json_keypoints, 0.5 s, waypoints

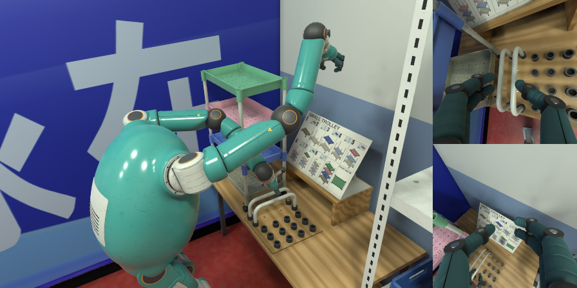R 722 -183 1315, 71 26 -66, 41 -91 9, 32, tips 0 -25 145, 12 24 146, -12 24 147. L 523 -80 791, 55 35 -76, -13 -86 -49, 34, tips 0 26 146, 12 -25 147, -12 -25 147. Base. Camera -268 -934 1660, 45 76 -48, 83 -56 -10
{"right": {"points": [637.1, -214.4, 1393.8, 711.5, -159.9, 1312.8, 732.7, -206.8, 1317.2], "thumb": [0.0, -25.1, 145.1], "index": [11.5, 23.6, 146.3], "middle": [-11.5, 23.7, 146.7]}, "left": {"points": [457.0, -121.9, 881.5, 520.0, -103.3, 777.5, 526.9, -56.7, 803.9], "thumb": [0.0, 26.3, 145.7], "index": [11.5, -24.8, 146.6], "middle": [-11.5, -24.8, 146.9]}, "base": [0.0, 0.0, 0.000]}

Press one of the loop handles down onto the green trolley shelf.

{"right": {"points": [637.0, -214.4, 1393.8, 711.3, -159.8, 1312.8, 732.7, -207.0, 1317.2], "thumb": [0.0, -25.0, 145.0], "index": [11.5, 23.0, 146.1], "middle": [-11.5, 23.4, 146.6]}, "left": {"points": [452.5, -113.6, 804.5, 514.1, -96.1, 699.5, 521.7, -49.2, 725.7], "thumb": [0.0, 25.8, 145.7], "index": [11.5, -25.0, 146.6], "middle": [-11.5, -24.8, 146.8]}, "base": [0.1, -0.1, 0.000]}
